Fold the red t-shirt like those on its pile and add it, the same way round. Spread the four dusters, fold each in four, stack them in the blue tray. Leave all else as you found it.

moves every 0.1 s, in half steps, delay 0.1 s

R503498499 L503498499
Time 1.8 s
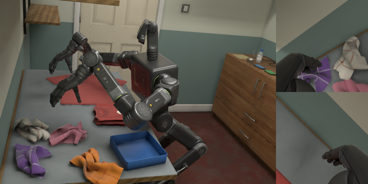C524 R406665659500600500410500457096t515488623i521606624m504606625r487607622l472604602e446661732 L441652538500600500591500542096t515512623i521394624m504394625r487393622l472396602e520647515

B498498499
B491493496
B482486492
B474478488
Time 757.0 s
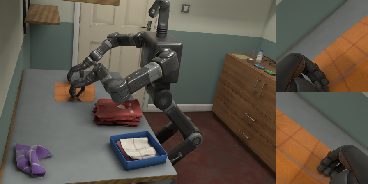C524 R420695696490599491406488469033t515523624i521571625m504571625r488572621l472574609e473637782 L433694642486599502598513514000t516457622i521443625m505443624r487448622l472445609e497646572

R499500497505500487500t500499501
R501500498503500490500
hold
Rt500499500
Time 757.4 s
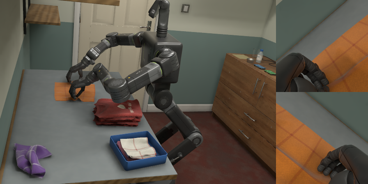C524 R420695696497600494405495468033t515523625i521571625m504571625r488572621l472574609e472636781 L433694642486599502598513514000t516457622i521443625m505443624r487448622l472445609e497646572

Rt500498500
hold
Rt500498500
Rt500498500
hold
R503500499t500498500
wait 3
R503502499t500497500
hold
hold
R503504499t500501500i500499500r500496500l500496500
Rt501509499i500495499m500498500r500495500l500494500
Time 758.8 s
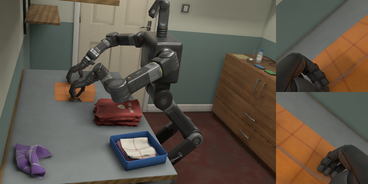C524 R420696696497600494405495468034t515523624i521571625m504571625r488572621l472574609e472636781 L433694642486599502598513514000t516457622i521443625m505443624r487448622l472445609e497646572

R503504499501500503500t501517497i500491498m500496499
R501502498500500504500t502519496i500490498m500495499r500497500
Rt502518496m500495499r500497500l501498500
R500500500498500503500t501510497i500494499m500495499r500496500l501497500
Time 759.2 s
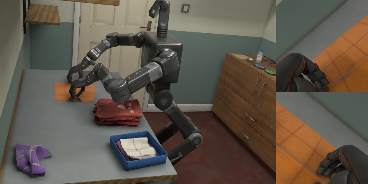C524 R420696696496600494405494468009t516540621i521561623m504567624r488566621l472568609e472637781 L433694642486599502598513514000t516457622i521443625m505443624r487448622l472445609e497646572

R503500499498500503500t500506498i500495499m500495499r500496500l500496500
R504500500500500504500t500502500r500496500l500496500
R503502499500500504500t500503500i499497500m500495500r500497500l500496500
R503502499r500497500
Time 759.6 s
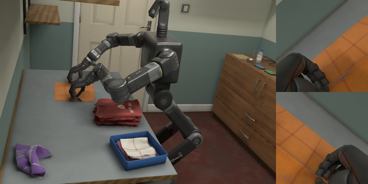C524 R420696696493599493406491468002t517543620i521559623m504562623r488561621l472563609e473637781 L433694642486599502598513514000t516457622i521443625m505443624r487448622l472445609e497646572

R503502499499500502500t500505499i499495499m500497500r500497500l500497500
R503504499499500502500t500504499i500495499m500497500r500497500
R502504501499500502500t500505498i500494498m500496499l500498500
R502504501499500502500m500497500r500498500l500498500
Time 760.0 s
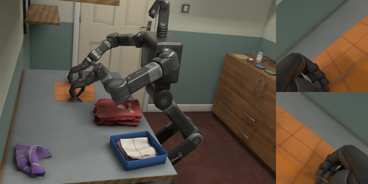C524 R420696696492599492406489468001t516544621i520558624m504561624r488558621l472560609e473638782 L433694642486599502598513514000t516457622i521443625m505443624r487448622l472445609e497646572

R502504501500500504500t501507497i500493498m500496499
hold
R502504501499502502500i500493498r500499500l500499500
R502504501499502502500t500508498
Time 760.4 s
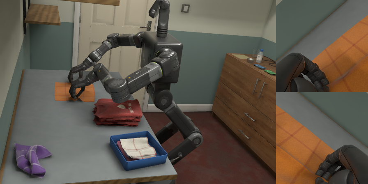C524 R420696696489599491406487469000t517544620i521558624m504559624r488556621l472558609e474638782 L433694642486599502598513514000t516457622i521443625m505443624r487448622l472445609e497646572

R502504501499500502500t500508497m500497499r500499500
R502504501501500503500i499492497l500499500
R502504501501500503500t500508497m500496499r500499500
hold
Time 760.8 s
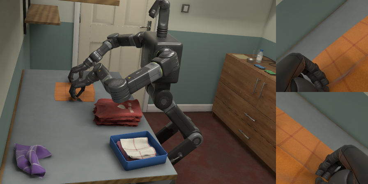C524 R420696696487599491406485469000t517544621i521558624m504559624r488556621l472558609e474638782 L433694642486599502598513514000t516457622i521443625m505443624r487448622l472445609e497646572

hold
R500502500
R500500500
R500498500
R500496500
R500494500
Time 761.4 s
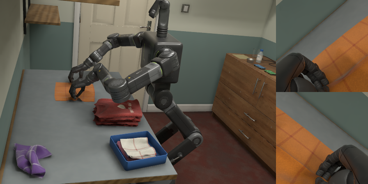C524 R420696696487599491406485469000t516544621i520558624m504558624r488555621l472557609e474638783 L433694642486599502598513514000t516457622i521443625m505443624r487448622l472445609e497646572

R501494498i500491498
R501492498t501509497l500499500
R503488499i500491497m500496499r500499500 L503496499
R503488499t501510496i500491497l500498500 L503494499
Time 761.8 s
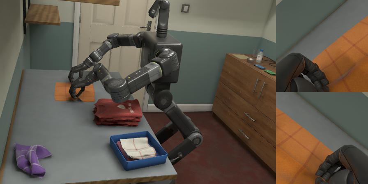C524 R420695696487599491406485469000t517543621i521557625m504558624r488555621l472557609e474638783 L433694642486599502598513514000t516457622i521443625m505443624r487448622l472445609e497646572

R503488499t500511496i500490497m500496499r500498500 L503492499
R503484499 L503488499
R503480499 L504482498
R504476500t501511495i499489496m500496499r500499500l500499500 L504476498
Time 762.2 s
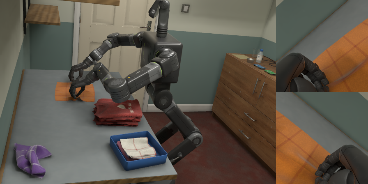C524 R420693696487599491406485469000t516544622i522557625m504555624r488553621l472555609e474637783 L433692642486599502598513514000t516457622i521443625m505443624r487448622l472445609e497645572

R504472500t501512495r500499500 L505474499
R506470501 L507472500
R507470500r500499500l501499500 L507470500
R507466500501500498500r500499500 L507466500501498498500
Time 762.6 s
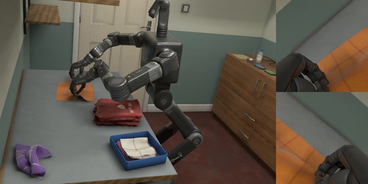C524 R421688697487599491406485469000t516544622i521557625m504554624r488552621l472554609e474635784 L434688642486599502598513514000t516457622i521443625m505443624r487448622l472445609e497644571

R507464500500502496500i499488496 L508464498502498497500e492478498
R508464502501502494500 L510466499501498494500e492476498
R511464502501502494500m501497499 L512466500501498494500e493478500
R511464502502502492500l500499500 L512464503501498494500
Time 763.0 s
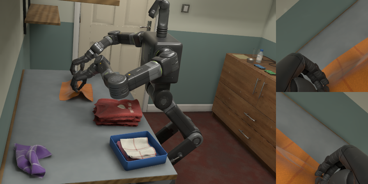C524 R422681697490599491405488470000t516544622i522557626m504554624r488551621l473553609e474632785 L436681642489599503598510516000t516457622i521443625m505443624r487448622l472445609e495639571

R511464502502502492500t501513495r500499500 L511464502503496495500
R509464501502502492500 L509464501503496495500
R507464500501502494500 L507464500500498496500
R507466500502502497500 L507466500499500497500
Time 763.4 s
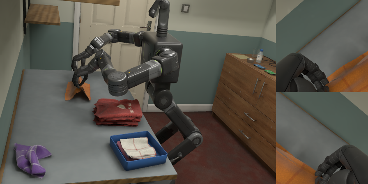C524 R424675698495600493405493471000t517544622i522557626m504554624r488551621l473553609e473629784 L437675643492600504598507518000t516457622i521443625m505443624r487448622l472445609e494636571

R507468500 L505468499
R505470499501500498500m500496498 L505470499
R503470499 L505472499
R503474499 L503474499
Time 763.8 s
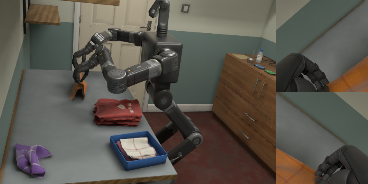C524 R425669698497600493404495472000t517544622i522557626m504554624r488550621l473552609e472627784 L438668643494600504598506518000t516457622i521443625m505443624r487448622l472445609e493633571

R503478499e497486501 L503478499
R503484499 L503486499
Lt501487495
L501496498
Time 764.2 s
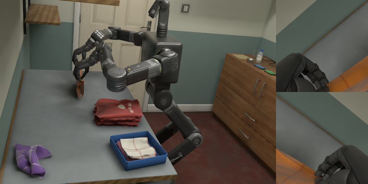C524 R425665698497600493404495472000t517544622i522557626m504554624r488550621l473552609e472625784 L438664643494600504598506518000t516457622i521443625m505443624r487448622l472445609e492632572

hold
Lm500505498
hold
hold
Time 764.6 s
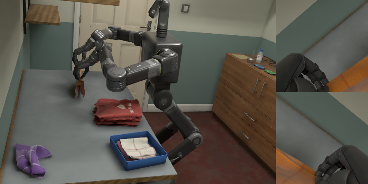C524 R425665698497600493404495472000t517544622i522557626m504554624r488550621l473552609e472625784 L438664643494600504598506518000t516457622i521443625m505443625r487448622l472445609e492632572

hold
hold
hold
hold
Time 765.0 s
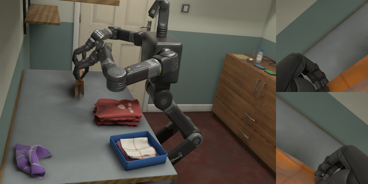C524 R425665698497600493404495472000t517544622i522557626m504554624r488550621l473552609e472625784 L438664643494600504598506518000t516457622i521443625m504443625r487448622l472445609e492632572

hold
hold
hold
hold
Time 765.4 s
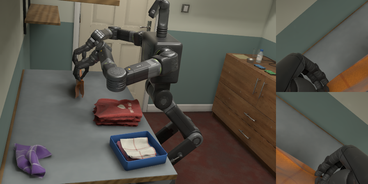C524 R425665698497600493404495472000t517544622i522557626m504554624r488550621l473552609e472625784 L438664643494600504598506518000t516457622i521443625m504443625r487448622l472445609e492632571

hold
hold
Lt501487494
hold
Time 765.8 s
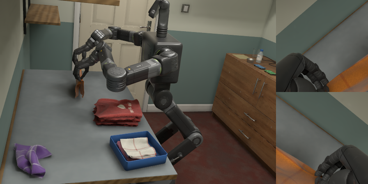C524 R425665698497600493404495472000t517544622i522557626m504554624r488550621l473552609e472625784 L438664643494600504598506518000t516457622i521443625m504443625r487448622l472445609e492632571

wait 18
R494500494 L495502497501498498500
R486504492 L485504494e499496502
R480506491 L479508492501500498500e499496502
R477508491 L477508491501500498500
R475510492501500498500 L476512490
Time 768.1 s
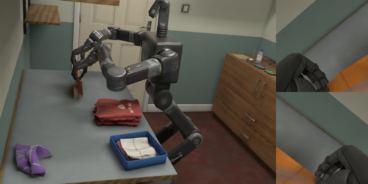C524 R422666697497600493404495471000t517544622i522557626m504554624r488550621l473552609e470625782 L435666642495600504598504519000t516457622i521443625m504443625r487448622l472445609e492631572

R473510491 L473512491501500498500
R471512490501500498500 L470514492501500498500
R471514490501500498500 L470514492502500497500
R470516492502500497500 L471516490500500496500
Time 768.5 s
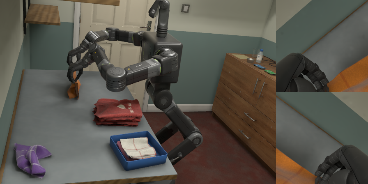C524 R416669695498600494404497471000t517544622i522557626m504554624r488550621l473552609e468626780 L429668641497600505598502519000t516457622i521443625m504443625r487448622l472445609e492632573

R468518491 L471518490
R468520491500500496500 L468522491500500496500
R469522489501500494500 L468522491503500495500
R468524491501500494500 L468524491501500494500
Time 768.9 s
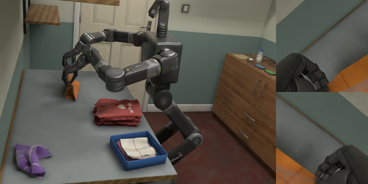C524 R409673694502600495404501471000t517544622i522557626m504554624r488550621l473552609e465629774 L422673639501600505598498519000t516457622i521443625m504443625r487448622l472445609e491634575

R471526490502500492500 L471526490501502494500
R470526492504500493500 L471528490502502492500
R470526492504500493500 L470528492502500492500
R471526490501500494500 L472528493502500492500e489500519
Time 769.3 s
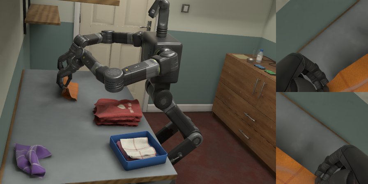C524 R403679692507600497404506471000t517544622i522557626m504554624r488550621l473552609e462630770 L416678637506600506598493518000t516457622i521443625m504443625r487448622l472445609e489635578

R473526491501502494500 L473528491501500494500
R473526491502502492500 L473524491501502494500
R473524491504500493500e484502468 L473526491502502492500
R473524491502500492500 L473524491502500492500
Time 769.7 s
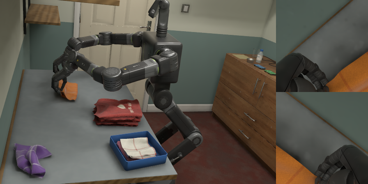C524 R396685690514599498405513472000t517544622i522557626m504554624r488550621l473552609e458632762 L410685636512599508598487517000t516457622i521443625m504443625r487448622l472445609e487636583

R474522494502500492500 L473524491501500494500
R475520492501500494500 L476520493501500494500
R477518491503500495500 L477518491500500493500
R477516491503500495500 L477516491501500494500
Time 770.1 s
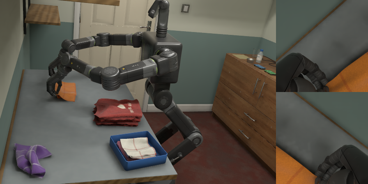C524 R391690689519598500406518472000t517544622i522557626m504554624r488550621l473552609e456633757 L405690635517598509597482517000t516457622i521443625m504443625r487448622l472445609e485637587

R478516494503500495500 L478516494501500494500
R481514493501500494500 L481516493501500494500
R485512494 L485512494500500496500
R492506498501500498500 L493504496
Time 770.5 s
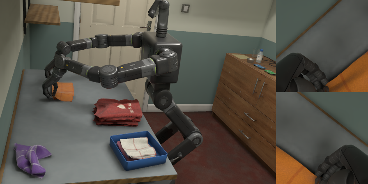C524 R387694688523597501407523472000t517544622i522557626m504554624r488550621l473552609e454634750 L400694633522597509596476516000t516457622i521443625m504443625r487448622l472445609e482637594

R500500500 L499500497
hold
L503498499
hold
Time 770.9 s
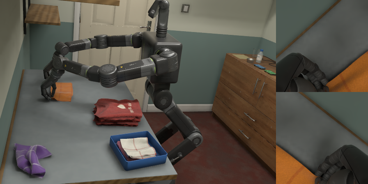C524 R386695688524597502407524472000t517544622i522557626m504554624r488550621l473552609e454635748 L399694633523597509596476517000t516457622i521443625m504443625r487448622l472445609e482637595

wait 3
L504496498
hold
hold
L503498499
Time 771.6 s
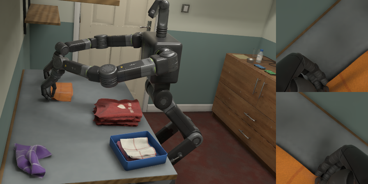C524 R386695688524597502407523472000t517544622i522557626m504554624r488550621l473552609e454635748 L399694633523597509596476517000t516457622i521443625m504443625r487448622l472445609e482637595

hold
R507492500 L506494501
R513486501499500502500 L515486502501498503500
R520478505499500506500 L523478504499498506500
R526474506498500508500 L527476505499498509500
R531470507498500508500 L531474507499496509500
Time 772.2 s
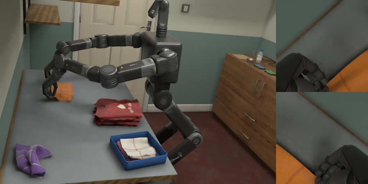C524 R388692689521598501406521472000t517544622i522557626m504554624r488550621l473552609e455634754 L402692634520598509596478517000t516457622i521443625m504443625r487448622l472445609e484637590

R534470506498500508500 L532472505498496511500
R534468506498500508500 L534468506498496511500e511488469
R535466507498500508500 L535466507498496508500
R535462507497500510500 L537464508498494508500
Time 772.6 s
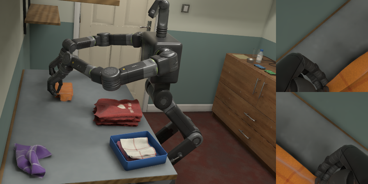C524 R393687690516599499405516472000t517544622i522557626m504554624r488550621l473552609e457632760 L407687635514599508597485520000t516457622i521443625m504443625r487448622l472445609e486637585

R537462508497500510500e514484536 L539464509498494508500
R539462509498500508500e515482537 L538462506498494511500
R539462509498500508500 L537460508499494509500
R540462507498500508500 L538462506498492508500
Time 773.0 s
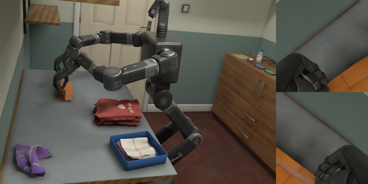C524 R401679692509600497404508472000t517544622i522557626m504554624r488550621l473552609e461629769 L415679637505600507597493525000t516457622i521443625m504443625r487448622l472445609e489634578

R538462506498500508500 L539462509498492508500
R539462509498500508500 L540462507498492508500
R537464508498500508500 L538464506499492506500
R535464507 L535466507497492505500
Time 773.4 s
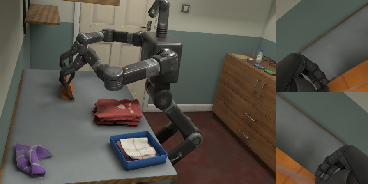C524 R408672693503600495404501472000t517544622i522557626m504554624r488550621l473552609e465627775 L422672638499600506595499531000t516457622i521443625m504443625r487448622l472445609e490632576

R534468509498500503500 L534468506498492503500
R533470508 L533470508499492502500
R531472507501500503500 L531472507499492502500e495486504
R527474505501498503500 L529476506499492502500e495486504
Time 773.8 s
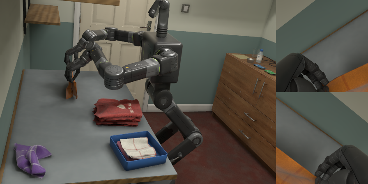C524 R415666695500600494404498472000t517544622i522557626m504554624r488550621l473552609e467625779 L428666640496600505593502536000t516457622i521443625m504443625r487448622l472445609e489630576

R525476505 L526478504499492502500e496486502
R519482504499500502500 L520484502
L510490499
hold
